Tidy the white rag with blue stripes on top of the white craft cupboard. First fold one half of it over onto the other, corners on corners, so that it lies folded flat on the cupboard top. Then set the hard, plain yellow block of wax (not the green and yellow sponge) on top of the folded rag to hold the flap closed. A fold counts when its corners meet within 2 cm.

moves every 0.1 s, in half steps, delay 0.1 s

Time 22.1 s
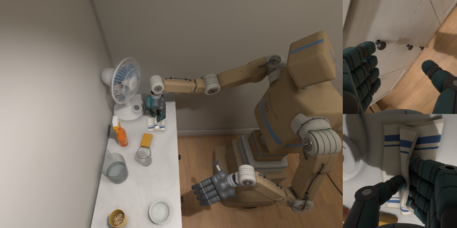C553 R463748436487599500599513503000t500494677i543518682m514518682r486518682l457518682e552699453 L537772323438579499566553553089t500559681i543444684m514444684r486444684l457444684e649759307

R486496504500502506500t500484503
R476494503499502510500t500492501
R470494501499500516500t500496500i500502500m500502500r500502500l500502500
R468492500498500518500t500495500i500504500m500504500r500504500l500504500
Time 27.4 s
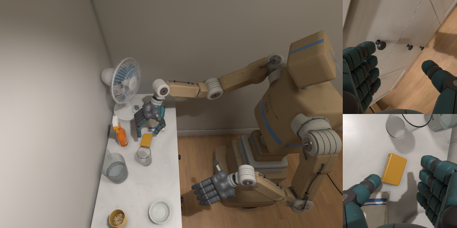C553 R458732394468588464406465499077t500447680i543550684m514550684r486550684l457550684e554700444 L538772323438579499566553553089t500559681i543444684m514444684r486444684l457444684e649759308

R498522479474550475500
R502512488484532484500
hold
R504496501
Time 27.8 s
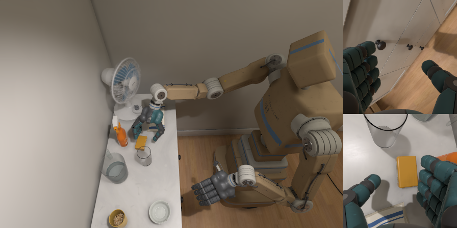C553 R457735391470587461406479526077t500447680i543550684m514550684r486550684l457550684e554698443 L537772323438579499566553553089t500559681i543444684m514444684r486444684l457444684e649759308

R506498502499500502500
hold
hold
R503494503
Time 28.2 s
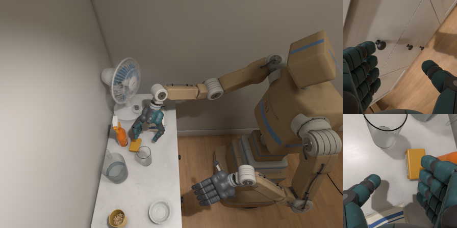C553 R457736391469587461406478526077t500447680i543550684m514550684r486550684l457550684e554699443 L538772323438579499566553553089t500559681i543444684m514444684r486444684l457444684e649759308

hold
R500498487494496505500
R492502458485490514500
R490506444481488519500
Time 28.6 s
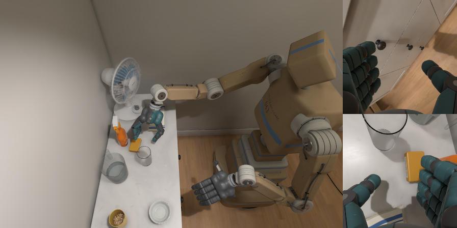C553 R455736386467583456406475524077t500447680i543550684m514550684r486550684l457550684e554700442 L538772323438579499566553553089t500559681i543444684m514444684r486444684l457444684e649759308

R491508451484490518500
R492510466488494513500
R495512482
R497514495
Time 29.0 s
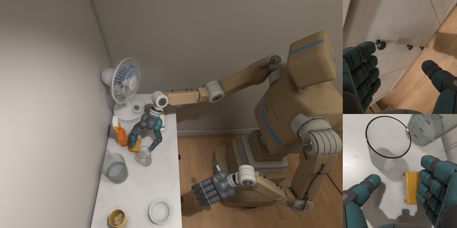C553 R452739378462576447407469521077t500447680i543550684m514550684r486550684l457550684e555702440 L538772323438579499566553553089t500559681i543444684m514444684r486444684l457444684e649759308

R500516500
R502514501
hold
hold
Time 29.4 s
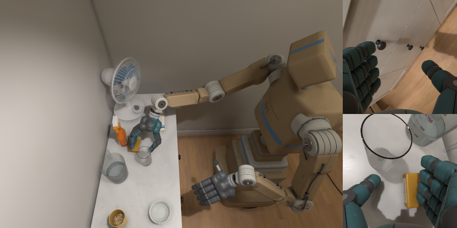C553 R451741377461576447408468522077t500447680i543550683m514550683r486550683l457550683e555701439 L538772323438579499566553553089t500559681i543444684m514444684r486444684l457444684e649759308

hold
hold
R514502509498498499500
R524502516
R533500523
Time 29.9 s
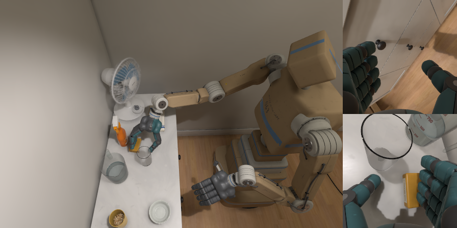C553 R452742378461575447408467521078t500447680i543551684m514551684r486551684l457551684e557706441 L537772323438579499566553553089t500559681i543444684m514444684r486444684l457444684e649759308

R538500525
R543500524
R545500525
R543500522
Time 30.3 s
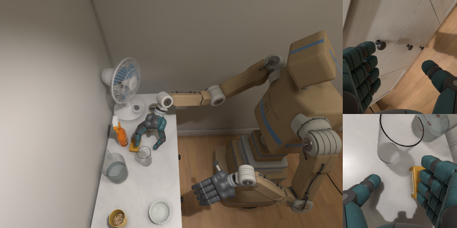C553 R460742382461575447408467521078t500447680i543551684m514551684r486551684l457551684e562718444 L538772323438579499566553553089t500559681i543444684m514444684r486444684l457444684e649759308

R543500518
R542496513
R540496513
R525496508
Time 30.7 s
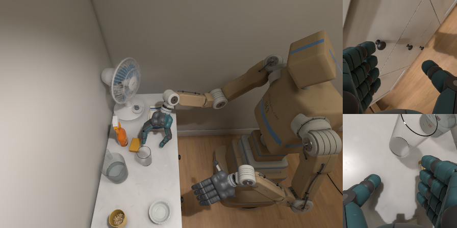C553 R468742385461575447408467521078t500447680i543551684m514551684r486551684l457551684e567726446 L538772323438579499566553553089t500559681i543444684m514444684r486444684l457444684e649759308

hold
hold
R503496503
hold
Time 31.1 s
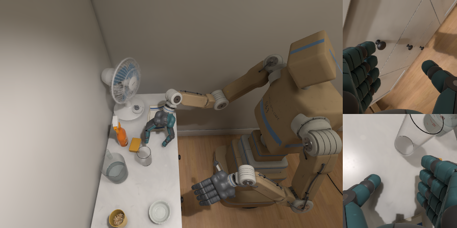C553 R470742386462575447408468521078t500447680i543551684m514551684r486551684l457551684e567726446 L537772323438579499566553553089t500559681i543444684m514444684r486444684l457444684e649759308

R499494502t500503500i500497500m500497500r500497500l500497500
R479486500494502505500t500505500i500492500m500492500r500492500l500492500
R456474499488502511500i500490500m500490500r500490500l500490500
R446474499485500514500t500505500i500495500m500495500r500495500l500495500
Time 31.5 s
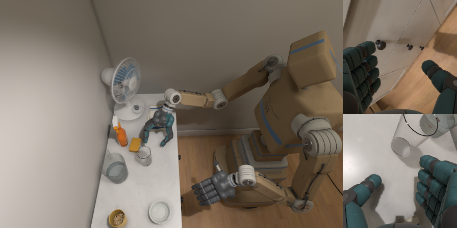C553 R465740386459572444409466523069t500450680i543544684m514544684r486544684l457544684e565724447 L538772323438579499566553553089t500559681i543444684m514444684r486444684l457444684e649759308

R446480499485500514500t500505500i500496500m500496500r500496500l500496500
R449488501485502514500t500505500
R452494499485502514500t500505500
R453500497485502514500t500507499i500497499m500497499r500497499l500497499
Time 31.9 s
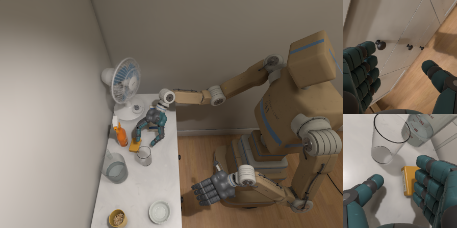C553 R453738385453562437412460527061t500454680i543541684m514541684r486541684l457541684e562719450 L538772323438579499566553553089t500559681i543444684m514444684r486444684l457444684e649759308

R455502496485502514500t500502500i500499500m500499500r500499500l500499500
R457506497485502514500t500505499i500497500m500497500r500497500l500497500
R461506498488504513500t500500501i500500501m500500501r500500501l500500501
R477504499493504508500
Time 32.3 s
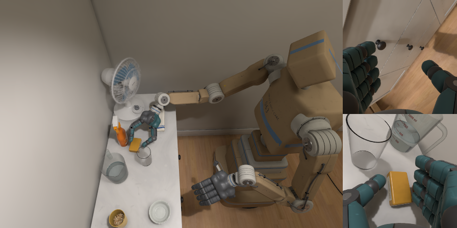C553 R443739384447550432416455532055t500458680i543539684m514539684r486539684l457539684e559714450 L537772323438579499566553553089t500559681i543444684m514444684r486444684l457444684e649759308

Rt500499500i500501500m500501500r500501500l500501500
hold
R505496504
hold
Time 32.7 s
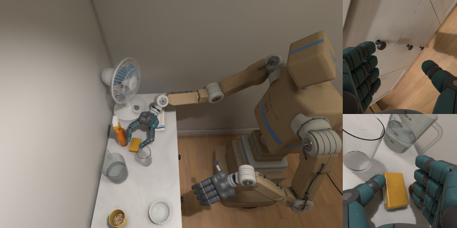C553 R442740384445549432418454533056t500457680i543540684m514540684r486540684l457540684e559714449 L538772323438579499566553553089t500559681i543444684m514444684r486444684l457444684e649759308

hold
R505496504
hold
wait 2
R503504503
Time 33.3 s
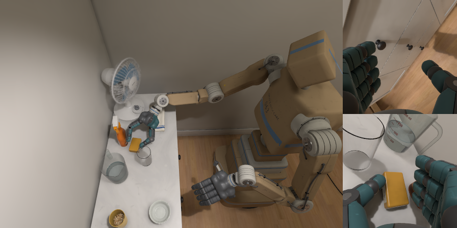C553 R442740384445549432418454533056t500457680i543540684m514540684r486540684l457540684e559714450 L538772323438579499566553553089t500559681i543444684m514444684r486444684l457444684e649759308

R501514503
R501518503
R504514501
R506512502
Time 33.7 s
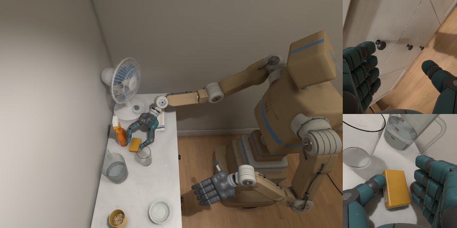C553 R441744384445549432418454533057t500457680i543540684m514540684r486540684l457540684e559714449 L537772323438579499566553553089t500559681i543444684m514444684r486444684l457444684e649759308

R506510502
hold
R506498502
hold
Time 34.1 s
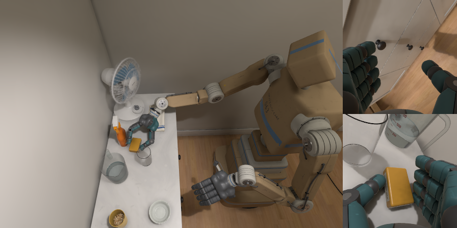C553 R441746384445549432418454533056t500457680i543540684m514540684r486540684l457540684e559714449 L538772323438579499566553553089t500559681i543444684m514444684r486444684l457444684e649759308

Rt500505500i500495500m500495500r500495500l500495500
hold
Ri500495500m500495500r500495500l500495500
Rt500499500i500495500m500495500r500495500l500499500
Rt500499500i500495500m500495500r500495500
Rt500506499i500498499m500498499r500498499l500498499
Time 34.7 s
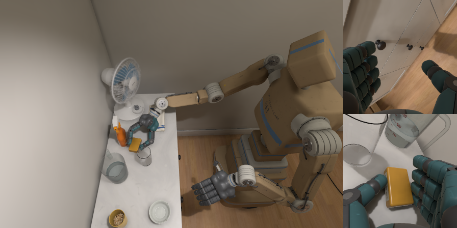C553 R441746384445549432418454533048t500460680i543534684m514534684r486534684l457534684e559714449 L538772323438579499566553553089t500559681i543444684m514444684r486444684l457444684e649759308

Rt500517495i500494498m500494498r500494498l500495498
Rt500528491i500490497m500490497r500490497l500491497
Rt500527491i500490497m500490497r500490497l500490497
Ri500489498m500489498r500489498l500488498
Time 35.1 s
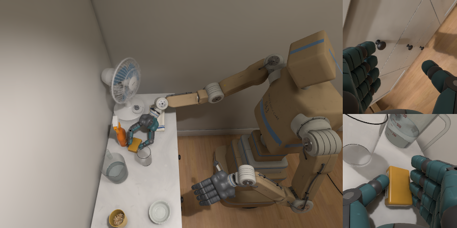C553 R441746384445549432418454533039t500467678i543531683m514531683r486531683l457532683e559714449 L538772323438579499566553553089t500559681i543444684m514444684r486444684l457444684e649759308

Rt500523493
hold
Rl500488497
hold
Rt500522493l500490497
R508496502
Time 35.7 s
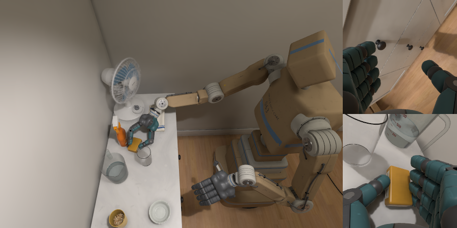C553 R441746384445549432418454533038t500467678i543531683m514531683r486531683l457531683e559714449 L538772323438579499566553553089t500559681i543444684m514444684r486444684l457444684e649759308

Rt500521494i500491498m500491498r500491498
hold
hold
R517486505
R527478509
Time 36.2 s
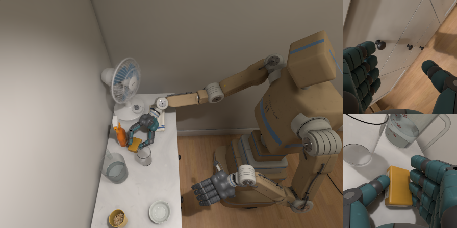C553 R442745384445549432418454533038t500467679i543531683m514531683r486531683l457531683e560716449 L538772323438579499566553553089t500559681i543444684m514444684r486444684l457444684e649759308

R533470515
R537468522497498501500t500520495
R542468539497494501500
R546468553500490500500
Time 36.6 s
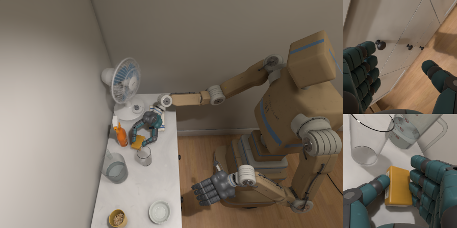C553 R449741388446549432418454533038t500466679i543531683m514531683r486531683l457531683e565725454 L538772323438579499566553553089t500559681i543444684m514444684r486444684l457444684e649759307

R548472566500488500500
R544478573498486499500t500519494i500492498m500492498r500492498l500492498
R540486573498486499500t500518495
R532490571499484502500i500493498m500493498r500493498
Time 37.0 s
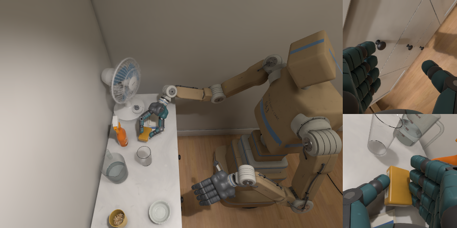C553 R458736401451549427415454526038t500466679i543530683m514530683r486530683l457531683e569730467 L538772323438579499566553553089t500559681i543444684m514444684r486444684l457444684e649759307

R529496572500484500500t500517495
R526496576498484499500
R524498577498484499500l500493498
R521500580500484500500
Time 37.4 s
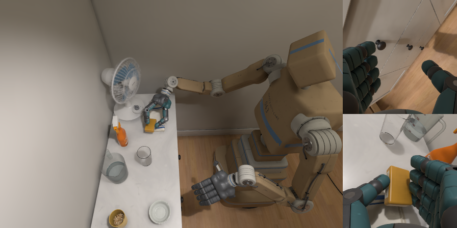C553 R465736417460548422413454517039t500466679i543530683m514530683r486530683l457531683e570729480 L538772323438579499566553553089t500559681i543444684m514444684r486444684l457444684e649759307

R516502581500484500500l500492498
R513504578500484500500
R508500549
R503496518500496500500
